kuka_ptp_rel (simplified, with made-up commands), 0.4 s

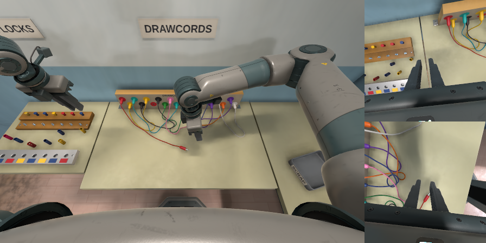R joints 82 19 -100 122 -100 96 14, 432 -70 105, 0 -22 -98, -100 -2 1, 26. L joints 104 77 -107 126 -99 78 -130, 501 424 206, 21 0 -98, 0 -100 0, 20. Torso joints 796. Base. Head 0 56. Camera 127 2 663, 56 0 -83, 0 -100 0

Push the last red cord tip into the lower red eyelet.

R: PTP_REL {A1 -5.87, A2 -6.04, A3 -0.73, A4 -7.95, A5 -2.54, A6 -1.60, A7 14.61}
L: PTP_REL {A1 0.00, A2 -0.12, A3 0.03, A4 0.08, A5 -0.02, A6 0.08, A7 0.19}
